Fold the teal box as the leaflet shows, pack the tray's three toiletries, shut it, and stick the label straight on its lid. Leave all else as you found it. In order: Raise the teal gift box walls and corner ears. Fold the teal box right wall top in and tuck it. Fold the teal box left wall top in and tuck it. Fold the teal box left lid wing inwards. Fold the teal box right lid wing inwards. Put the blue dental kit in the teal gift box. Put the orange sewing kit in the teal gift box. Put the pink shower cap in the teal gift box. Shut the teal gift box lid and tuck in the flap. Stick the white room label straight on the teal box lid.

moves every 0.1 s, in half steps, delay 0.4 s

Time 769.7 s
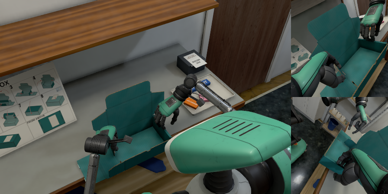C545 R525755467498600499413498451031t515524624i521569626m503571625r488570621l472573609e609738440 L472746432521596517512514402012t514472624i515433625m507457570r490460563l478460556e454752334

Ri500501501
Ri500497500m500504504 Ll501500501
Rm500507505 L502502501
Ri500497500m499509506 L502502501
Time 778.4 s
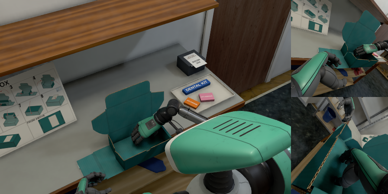C545 R500774461485596523413498451057t511515624i518590625m504585625r488586621l472588609e601747434 L463765398579545542547500412047t515484625i521423625m504422626r487422622l473421609e488761293

L458514564i500499500
L457496570m500499500
L471474557497500501500
L491446534
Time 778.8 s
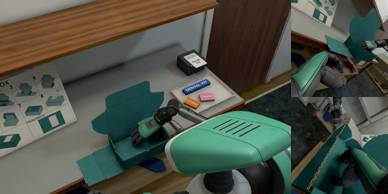C545 R500774461485596523413499451057t511515624i518590625m504585625r488586621l472588609e601747434 L460783393586527542544500410041t515481624i521425625m504424625r487423622l473421609e491764297

L499430525508506507500m501490501
L497434521520518517500m501486501
L494448522532528524500m501484502r501497500
L493464524540534530500m501495500
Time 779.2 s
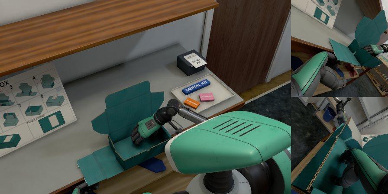C545 R500774460485596524413499451058t511515624i518589624m504585625r488586621l472588609e601747434 L453784404587526542544499410039t515482624i521424625m503432624r487423622l473421609e483765307

L498474524544532535500m500502500r500491500
L501464533552528537500r500498500l501491499
L509470536551528536500
L512472535549524535500m500501500r500501500
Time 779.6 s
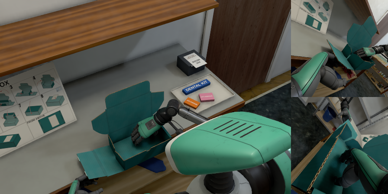C545 R500774460485596524413499451058t511515624i518589624m504585625r488586621l472588609e601747434 L454772406588528538536512407045t515483624i521424625m504421625r487430621l472421609e480765309

L514474536547522534500
L511476541546520532500
L512478546546520532500i501498501
L516478549546518532500i501497501
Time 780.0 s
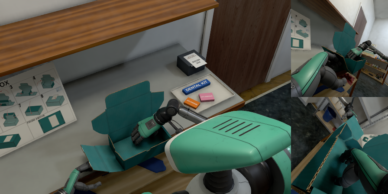C545 R500774461485596523413499451057t511515624i518590624m504585625r488586621l472588609e601747434 L454766410587538532511547413043t515483624i521425625m504423625r488422622l473421609e474765320

L521480552546518532500
L526482555545518531500i500498500
L532488553538516527500t500499500i499499500m500501500r500501500l500502500
L535494548527510518500
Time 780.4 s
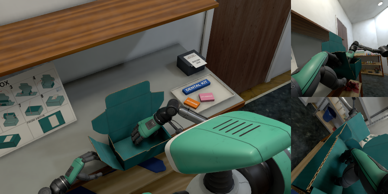C545 R500774461485596523413499451057t511515624i518590624m504585625r488586621l472588609e601747434 L457761418581547534485574434043t515483624i521425625m504424625r488423622l473421609e471763331

L537500540516506512500i499500500r500501500l500501500
L537502536508504510500t500501500i500498500m500499500r500499500l500499500e500498507
L536502533497502517500t500502500i500497500m500498500r500498500l500498500e489496496
L536504530487500530500t500501500i500496500m500499500r500499500l500499500e483492493
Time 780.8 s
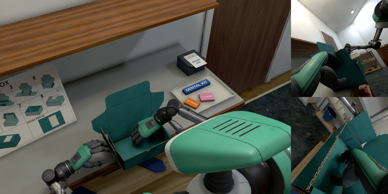C545 R500774461485596523413499451057t511515624i518590624m504585625r488586621l472588609e601747434 L462757428576552540461585464043t515483624i522425626m504424625r488423622l473421609e468760343

L533506526478500542500t500502500i500493500m500498500r500498500l500498500e480490495
L527508521472500548500i500496500
L519510516468500551500i500499500m500497501r500499500
L514510515470500552500i500501500
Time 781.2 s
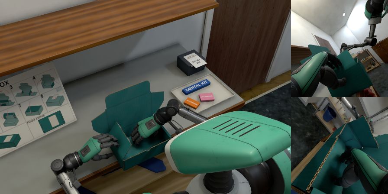C545 R500774461485596523413499451058t511515624i518589624m504585625r488586621l472588609e601747434 L469757434572556541452583472043t515483624i521426625m504424625r488423622l473421609e468759346

L511510513477498540500i500502500m500498501
L505506507489498519500
hold
Lm500500501
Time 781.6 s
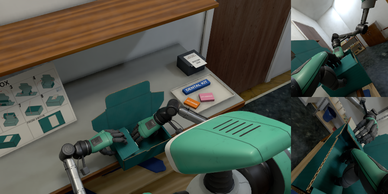C545 R500774461485596523413499451058t511515624i518589624m504585625r488586621l472588609e601747434 L474759438549582528428557459049t515485624i521420625m504422625r488421622l472420609e463756346

Lm500499500
L503512506490500513500t500494500i500503500m500501500r500505500l500505500
L509528508478500534500t501492499m500502499
L512540507475502543500i500503500m500503500
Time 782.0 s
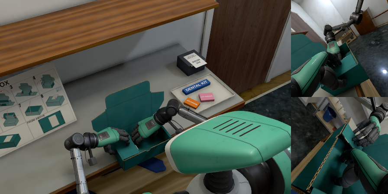C545 R500774461485596523413499451058t511515624i518590624m504585625r488586621l472588609e601747434 L475760438533592520420539454049t515485624i521422625m504420625r488421622l472420609e460753347

L510548506477502540500t501493500i500503500m500503500r500503500l500502500
L504548505483500529500t500494500
L498542503489500519500t500493500
L496532502494500510500t500490499i500504500m500503500r500501500l500502500
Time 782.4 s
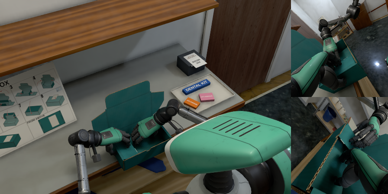C545 R500774461485596524413499451058t511515624i518590624m504585625r488586621l472588609e601747434 L476763438519598511416522451045t515483624i521424625m504421625r488426622l472424609e458752349

L495524501495500504500t501490498i500506499m500503499r500502500l500503500
L491516499495500504500t501489498i500506499m500504499l500503500
L486510496496500507500t501489498i500506499m500504499l500503500
L486506496497500505500t501490498i500506499r500502500
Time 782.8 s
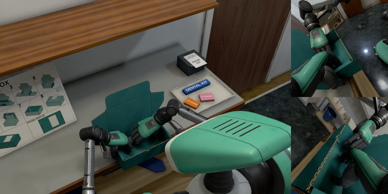C545 R500774461485596523413499451058t511515624i518590624m504585625r488586621l472588609e601747434 L476771438500600501413501451040t515480624i521426625m504424625r488427622l472425609e457750351

Lt501491499i500508499m500504500l500502500
L493504500499500497500t501492498i500511498m500505499r500503499l500502500
L495504501500500496500t501491498i500512498m500505499r500504499l500502500
L495504501503500495500t501489497i499513497m500506499l500503500
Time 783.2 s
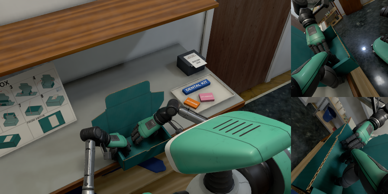C545 R500774461485596523413499451057t511515624i518590624m504585625r488586621l472588609e601747434 L474773437496600499413496450028t515472623i521429625m504428624r488429622l472429609e457749351

L495504501504500493500t501488497i499513497m500506499
L493502500505500491500t501487497i499514497m500506499
L493502500503500490500t501486496m500507498r500503499
L494502503503500490500t501485495i500515496m500508498l501501500
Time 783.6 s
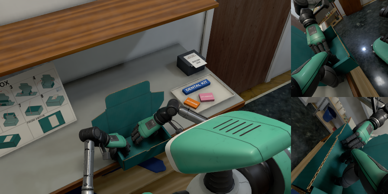C545 R500774461485596523413499451057t511515624i518590624m504585625r488586621l472588609e601747434 L473773437498600499413498450025t515470623i521430625m504429625r488430621l472431609e456749350

L494502503505500491500t502484495i500516496m500508498r500503499l501502500
L496502502504500493500t502483495r500503500l500503500
Lt502482494i499515495m501507498r500501500
Lt502482494i499515495m501507498r500501500l500502500
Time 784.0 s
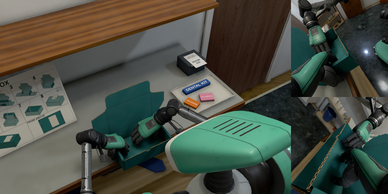C545 R500774461485596523413499451057t511515624i518590624m504585625r488586621l472588609e601747434 L473773436504600502413504451020t515468623i521433625m504432625r487432621l472433609e456750349

Lt502481493i499515495r500501500l500502500
L501500505t502480492m500506498l500502500
Lt502478491i500513495r500502500l500502500
Lt502477491i500512496m500504499l500502500
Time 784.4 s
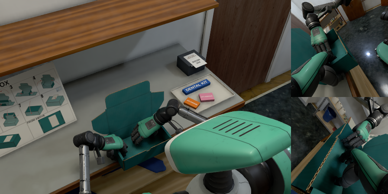C545 R500774461485596523413499451058t511515624i518589624m504585625r488586621l472588609e601747434 L472773436507600504413508451012t515464622i521438625m504437624r487435621l472436609e457751347

Lt503477490i500512496m500504499r500502500l500502500
Lt503475489i499513495m500504499r500502500l500502500
Lt503474488i499515494m500506498l500502500
Lt503472487r500502500l500502500
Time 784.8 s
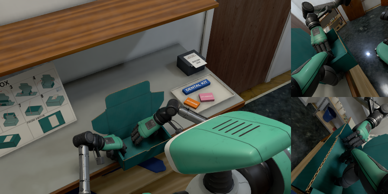C545 R500774460485596523413499451058t511514624i518589624m504585625r488586621l472588609e601747434 L472773436507600504413508451005t515462622i521443623m504442623r488436621l472439609e457751347

Lt503471486i499516493r500502500
Lt504470485m500506497r500502500l501503499
Lt504469484i499517492r500503499
Lt504468484
Lt504468483r500502500
R507520504 L501502505
R506494506 L499500502
R505484515494502494500 L501500510i501518492r501503499
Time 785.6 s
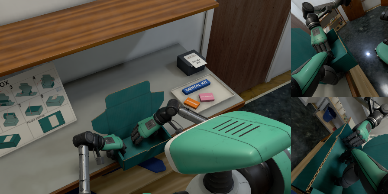C545 R500774461485596523413499451058t511514624i518589624m504585625r488586621l472588609e601747434 L472773436507600504413508451003t515462623i519444624m504443623r487442620l472442609e457751347

R504484528490506494500 L505500524
R508492542486512492500t500498500i500496500 L512500539t504470485i502521491m501507497
R512498555484514491500i500497500 L515500553
R513500565483514493500 L516500560501498503500
R514500571483514493500 L517500566i497519491
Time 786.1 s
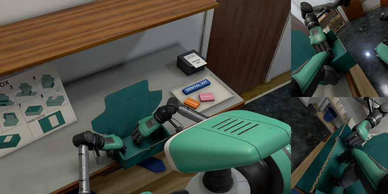C545 R501773462488597522412500452062t515510625i521589625m504585625r488586621l472588609e601746435 L472773436507600504413508451003t515460622i518442624m504442623r488442621l472443609e456751348

R515500569488512493500 L517500566
R516498565493508496500 L518500561
R513500556497504498500 L515500553
R511500545 L513500545t500471485
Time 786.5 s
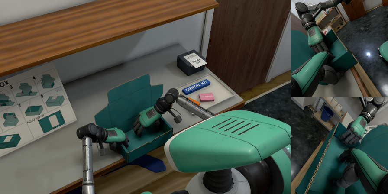C545 R503772472494599511409500460062t515509625i521586625m504585625r488586621l472588609e596742438 L475773446507600504413508451003t518461623i525443625m505443623r488443620l473443609e459748357

R509510528 L508500530t499485495i497508497m500503499r500501500l500501500
R506522510 L504500514t501500500i500499500m500499500r500499500l500499500
R503534499 L501472503t500501500
R499536497 L501430498t500501500i501499500m500498500r500498500l500498500e479476504
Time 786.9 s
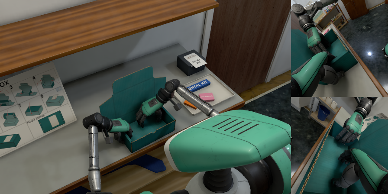C545 R506771485498600505406500465062t515508625i521586625m504585625r488586621l472588609e591737442 L478773459506600504414507450003t518461623i525443625m505443623r488443620l473443609e463742368

R504540498 L497400498t500501500i501499500m500498500r500498500l500497500e470462508
L490398497496498502500t500502499i501497500m500497500r500496500l500496500
R504540500t501502500i501502501 L483436493494500506500t499510500i499491499m500491500r500490501l500491500
Rt501503500 L477488489492500509500t498511501i498490500m499490501l500491500
